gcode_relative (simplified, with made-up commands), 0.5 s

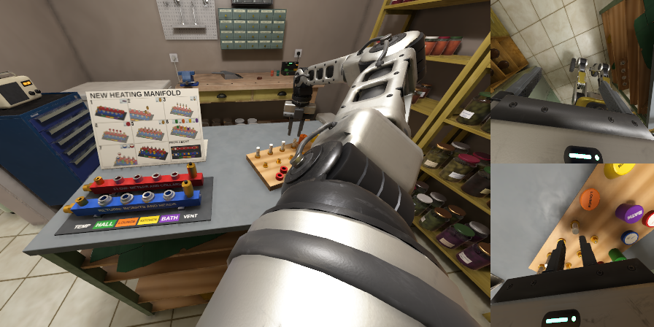R 190 -718 103, 0 1 -100, -98 -20 0, 27. L 305 264 318, 0 0 -100, 0 -100 0, 110. Base. Head -62 38. Camera 80 -76 427, 37 -69 -62, -88 -47 0

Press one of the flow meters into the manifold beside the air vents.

T1 G91 G1 X-4.6 Y-10.6 Z-8.5
